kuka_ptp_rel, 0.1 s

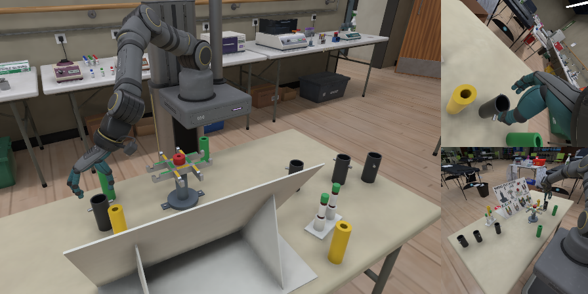R joints 68 57 38 77 -81 56 100, 414 -447 120, 1 0 -100, -15 -99 0, 54, tips 13 6 104, 18 72 106, 3 73 105. Torso joints 563. Base. Camera 1035 -455 542, -75 43 -49, 50 86 -1

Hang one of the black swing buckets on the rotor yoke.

PTP_REL {A1 -0.27, A2 0.55, A3 -0.29, A4 -0.15, A5 -0.32, A6 -0.12, A7 0.01}
GRIP(54.3)
